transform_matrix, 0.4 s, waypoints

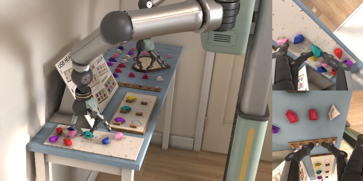R 401 -330 892, -6 14 -99, -100 1 7, 18, tips 0 -19 144, 23 102 129, 0 18 146, -23 102 129. L 500 282 858, -5 -4 -100, 80 60 -7, 21, tips 0 20 145, 23 -84 142, 0 -19 146, -23 -85 142. Base. Camera 77 1500 1669, 17 -88 -44, -97 -22 5
right matrix: -0.016 -0.998 -0.064 0.401 -0.990 0.006 0.143 -0.330 -0.142 0.065 -0.988 0.892; gripper: 0.018; thumb: 0.000 -0.019 0.144; index: 0.023 0.102 0.129; middle: 0.000 0.018 0.146; ring: -0.023 0.102 0.129
left matrix: -0.596 0.801 -0.055 0.500 0.803 0.595 -0.039 0.282 0.001 -0.067 -0.998 0.858; gripper: 0.021; thumb: 0.000 0.020 0.145; index: 0.023 -0.084 0.142; middle: 0.000 -0.019 0.146; ring: -0.023 -0.085 0.142
base: 0.000 0.000 0.000

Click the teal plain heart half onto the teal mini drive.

right matrix: -0.016 -0.998 -0.064 0.401 -0.990 0.006 0.144 -0.330 -0.143 0.065 -0.988 0.892; gripper: 0.019; thumb: 0.000 -0.018 0.144; index: 0.023 0.102 0.130
left matrix: -0.565 0.823 -0.056 0.479 0.825 0.564 -0.037 0.197 0.001 -0.067 -0.998 0.877; gripper: 0.006; thumb: 0.000 0.011 0.142; index: 0.023 -0.077 0.145; middle: 0.000 -0.004 0.141; ring: -0.023 -0.078 0.145
